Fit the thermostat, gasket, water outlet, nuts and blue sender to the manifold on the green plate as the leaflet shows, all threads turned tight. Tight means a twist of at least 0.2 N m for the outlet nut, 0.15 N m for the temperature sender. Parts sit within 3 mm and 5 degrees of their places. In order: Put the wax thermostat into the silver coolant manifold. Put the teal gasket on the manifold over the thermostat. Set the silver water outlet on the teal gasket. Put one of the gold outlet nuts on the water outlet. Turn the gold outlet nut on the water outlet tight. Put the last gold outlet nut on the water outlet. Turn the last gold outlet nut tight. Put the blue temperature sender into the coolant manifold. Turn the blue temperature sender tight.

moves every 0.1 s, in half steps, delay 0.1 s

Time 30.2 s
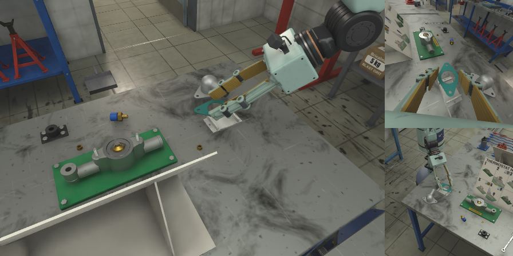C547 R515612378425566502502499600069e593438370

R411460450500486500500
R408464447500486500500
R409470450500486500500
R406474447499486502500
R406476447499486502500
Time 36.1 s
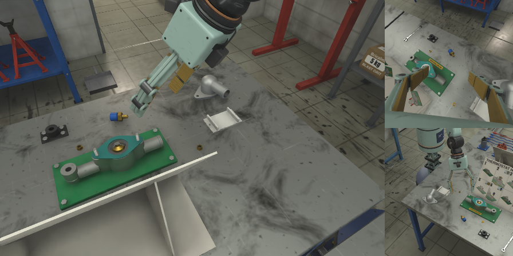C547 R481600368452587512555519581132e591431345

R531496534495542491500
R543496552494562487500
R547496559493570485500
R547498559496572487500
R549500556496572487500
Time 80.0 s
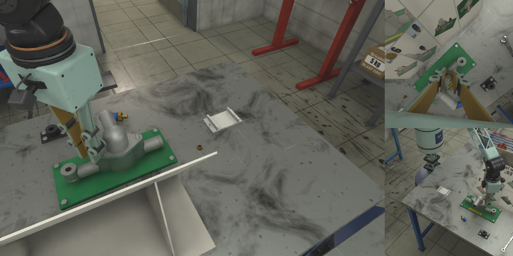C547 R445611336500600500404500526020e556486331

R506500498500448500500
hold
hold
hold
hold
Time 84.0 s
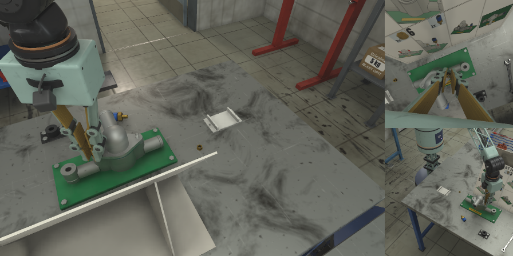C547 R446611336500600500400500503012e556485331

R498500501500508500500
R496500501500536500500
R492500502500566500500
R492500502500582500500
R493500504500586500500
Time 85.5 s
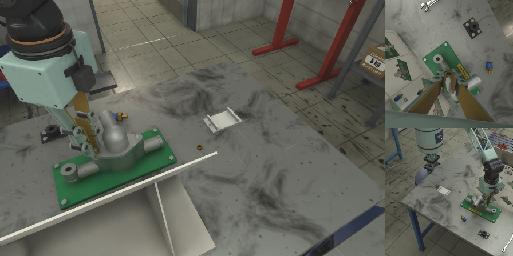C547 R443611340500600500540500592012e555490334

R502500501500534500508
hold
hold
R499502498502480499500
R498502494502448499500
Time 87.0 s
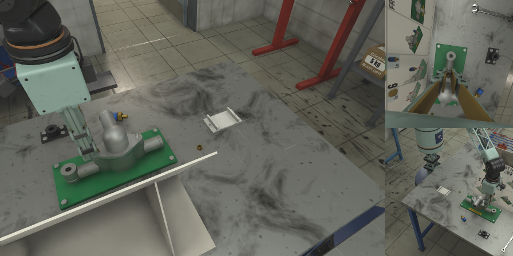C547 R443612337500600500453500588012e555489332

R500500500500502500500
R501500502500528500500
R499500504500560500500
R500500506500582500500
R500500508500588500500
R502500506500576500500
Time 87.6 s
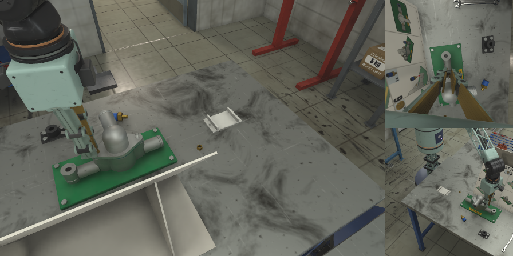C547 R443612339500600500494500600012e555490333

R503500503500546500500
R502500499
hold
hold
R501500498500502500510
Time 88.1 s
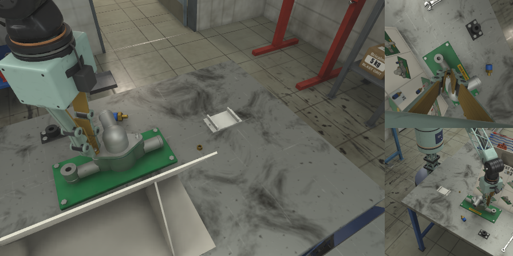C547 R443612339500600500520500598012e555489333

R501500498500502500508
hold
hold
hold
hold
R500488500
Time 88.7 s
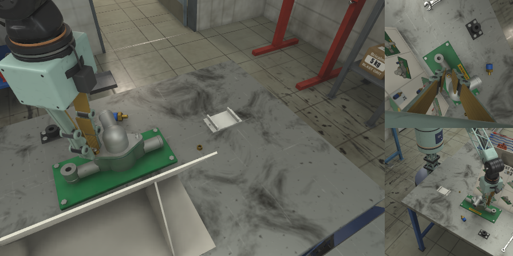C547 R443612339500600500521500598020e555489333

R501474502500500500513
R499452504500494500500
R502438508499488498500
R527436515499482498500
R559446522500476500500
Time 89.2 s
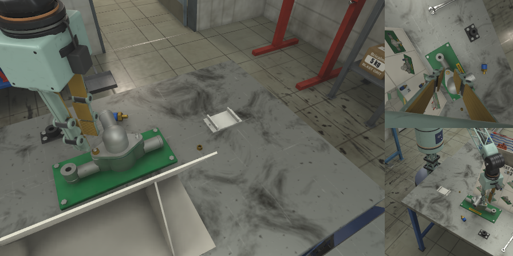C547 R445600341500600500513500599033e558481334

R585460526500472500500
R601472528499470498500
R607492530499468496500
R609502529501468496500
R609512527501466496500
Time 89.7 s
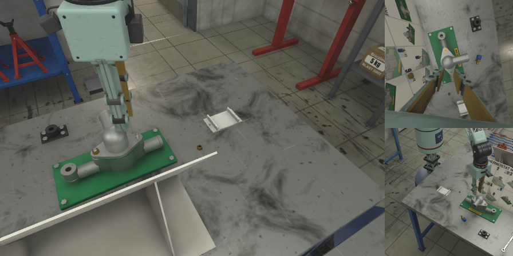C547 R470595348498600500486500599033e573451338

R608520525501466496500
R607530528501468496500
R604538527501468496500
R597548523501468496500
R590560520500468494500
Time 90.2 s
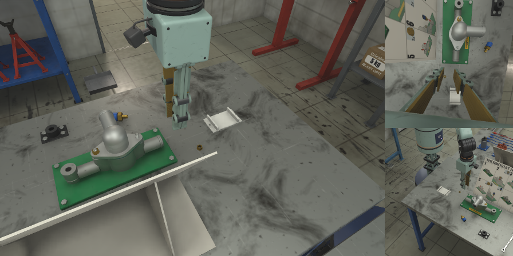C547 R497603355498600500458499591033e583437343

R572570518500472494500
R552576513501476496500
R529564506501484498500
R513546502501492498500
R504524501499496498500
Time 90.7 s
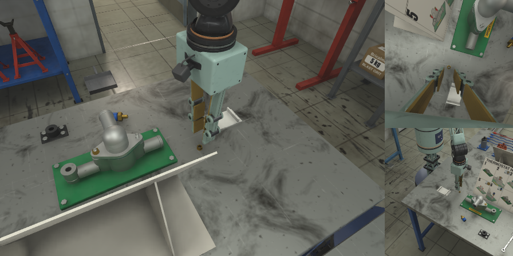C547 R509620358499600500442499581033e580441346

hold
hold
hold
R500512500500500500490
R500524500
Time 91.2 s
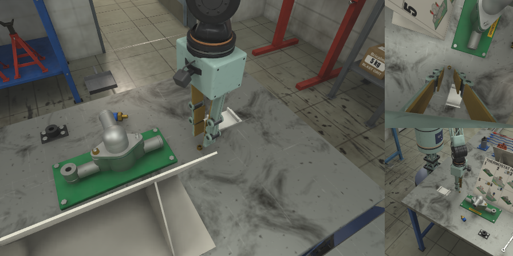C547 R509621358500600500441500581033e579443346

R498534501
R498534501
R500528500
R500522500
R500512500
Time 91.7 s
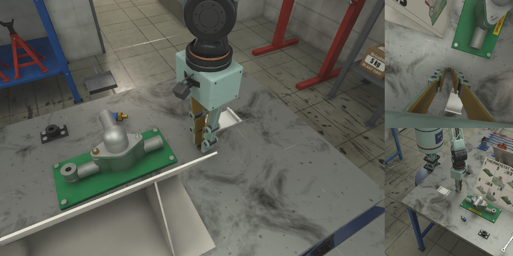C547 R509629358500600500441500581023e576448347

hold
hold
R500500500502500499476
hold
hold
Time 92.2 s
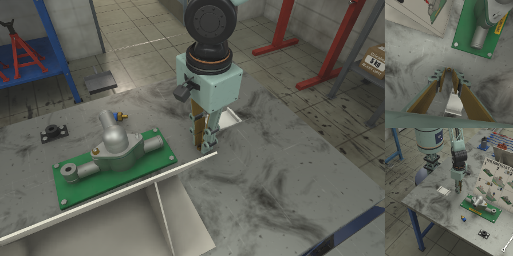C547 R508630358500600501441500581023e576449347

hold
hold
hold
hold
hold
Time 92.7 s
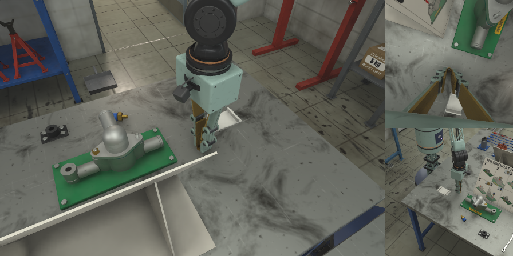C547 R508630358500600501441500581012e576448347

hold
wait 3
R500488500
R498472499500498500500
R485450498500486500500
R467434495500470500500
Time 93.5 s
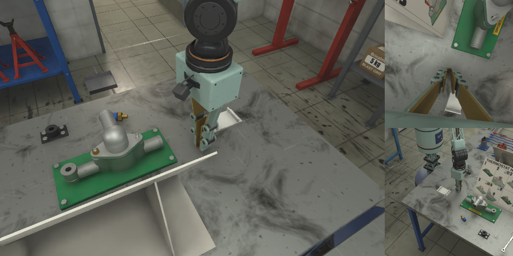C547 R508626358500600501440499580012e578445346

R441426493499456498500
R424426492499448498500
R412438492499444498500
R407444491500442500500
R403452490499442502500
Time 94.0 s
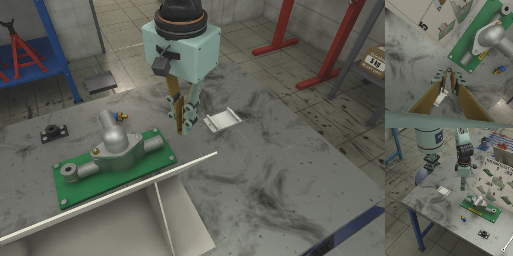C547 R491608356501600500412501547012e577446343

R400462489499444502500
R407486491499450504500
R420514491499458504500
R452532494499476504500
R480532498
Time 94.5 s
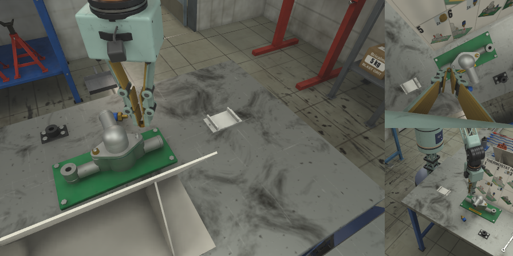C547 R469603353502600500400502505012e568460341

R498520501500498506500
hold
hold
hold
R499506498
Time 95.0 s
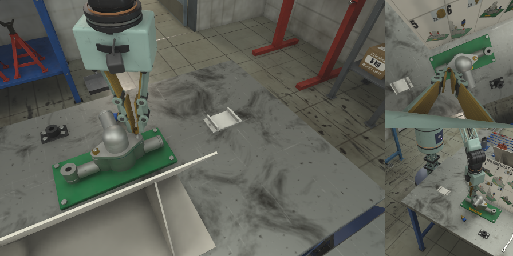C547 R468607353499600500400499504012e568460342

R499512498
R500514500
R500512500
R500514500
R500516500
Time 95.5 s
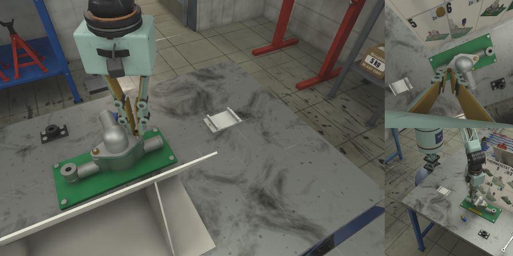C547 R468609353500600500400500504012e567461342

R500512500
hold
hold
R502502499500536500500
R506502498500570500500
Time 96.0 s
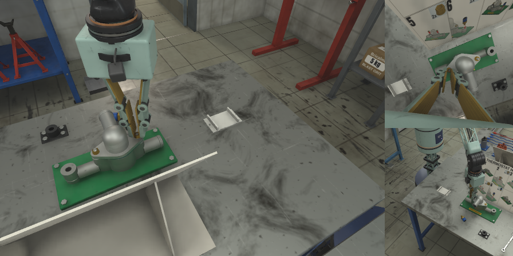C547 R468611353500600500400500505012e567462342

R508502498500586500500
R507502496499586498500
R507502496499586498500
R506502494499586498500
R505502494499586498500
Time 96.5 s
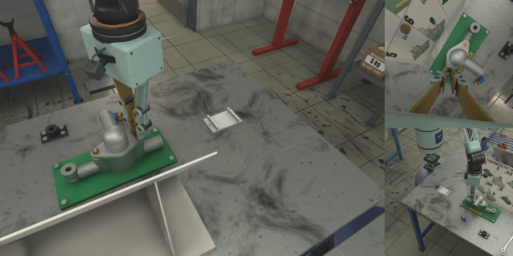C547 R470611352499600501432499573012e568460341

R504502493498586499500
R504502493498586501500
R501502491498586499500
R501502491498584499500
R500502492498584499500
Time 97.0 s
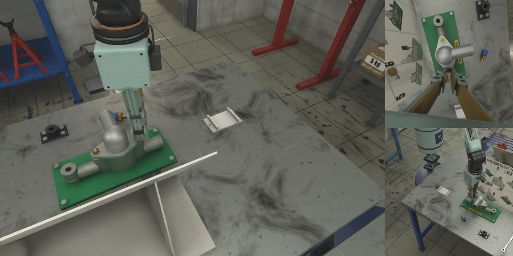C547 R471611350500600501503499600012e568460340

R500502492498586501500
R498502492498568499510
R501502496498534501508
hold
hold
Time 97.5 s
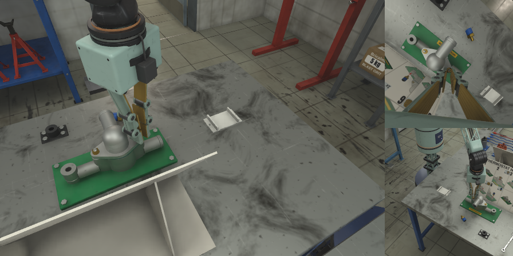C547 R470611349500600500554500584017e568460339

hold
hold
R501498502500482500500
R501500504500448500500
R502500506500422500500
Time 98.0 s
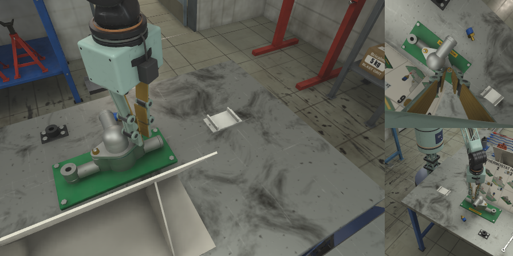C547 R470611349500600500546500589020e568460339

R500500508500414500500
R500500508500414500500
R500500508500414500500
R499500509500414500500
R496500507502414499500
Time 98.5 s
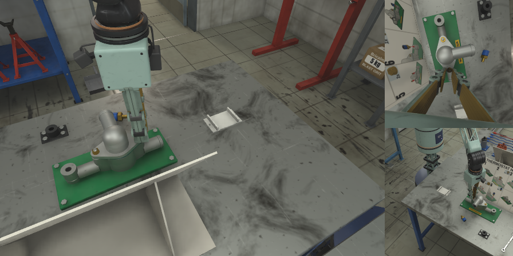C547 R471611351500600500471500596020e568460341

R496500507502416499500
R495500506500416500500
R494500506500414500500
R493500504500414500500
R492500500500414500500
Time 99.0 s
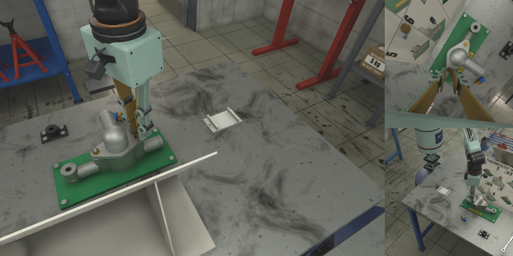C547 R469611353500600500412500548020e567462341

R492500502500420500480
R494500502500448500500
R498500501
hold
hold
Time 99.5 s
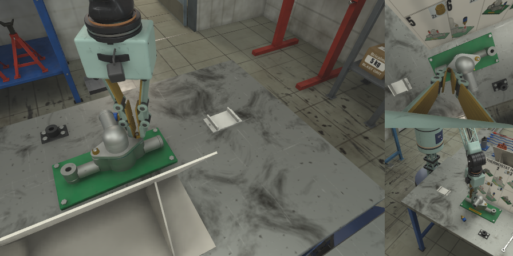C547 R468611353500600500400500503012e567463342

hold
R500502500501506502500
R502502499501534502500
R506502498500566500500
R508502498500584500500
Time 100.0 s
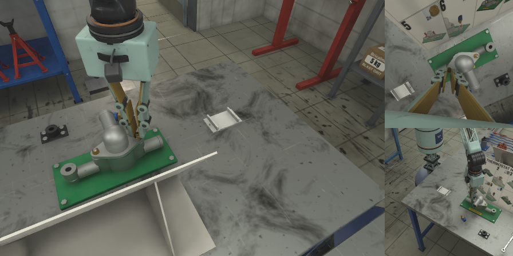C547 R469611353500600500404500527012e567462341

R507502496500586500500
R506502494499586498500
R505502494498586499500
R505502494498586499500
R504502493498586499500
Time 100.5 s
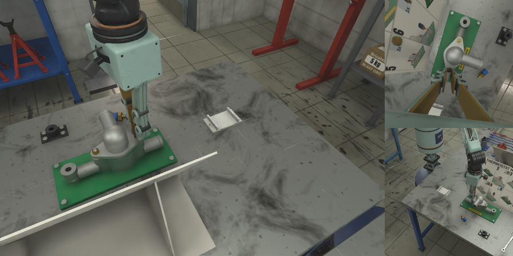C547 R470611352499600501451499587012e568460341

R501502491499584498500
R501500491498584499500
R501500491498586499500
R500500492498586501500
R500500492498584501500
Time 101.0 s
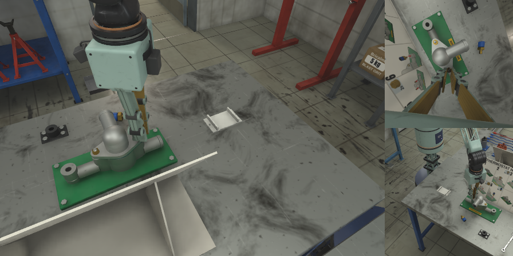C547 R471611350500600501526499597012e568460339

R498500492498566501510
R499500496498534499508
hold
hold
R501500502498480501500
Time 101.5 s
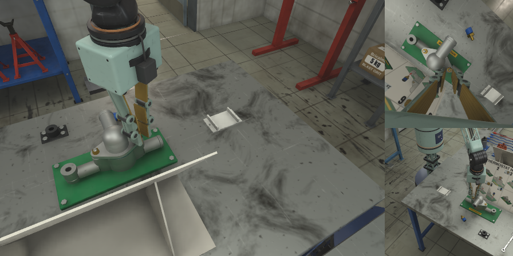C547 R470611349501600500554500584020e567461339

R501500504500448500500
R502500506500424500500
R502500508500414500500
R500500508500412500500
R499500509500414500500
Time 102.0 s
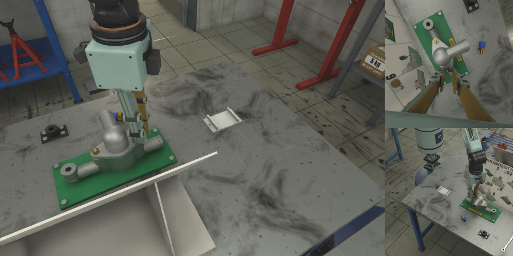C547 R471611350501600500494500600020e568460340

R498500507500414500500
R499500509500416500500
R496500507500414500500
R494500506500414500500
R493500504500414500500
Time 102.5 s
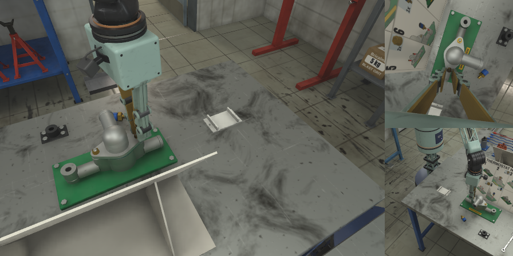C547 R470611352500600500426500567020e567461341

R495500504500414500500
R495502504500414500500
R494502502500420500480
R494500500500450500500
hold
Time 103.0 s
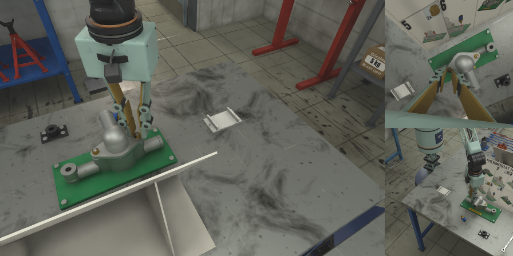C547 R468611353501600500400501505017e567463341

R500498500501498502500
hold
hold
R500500500500506500500
R502500499500534500500
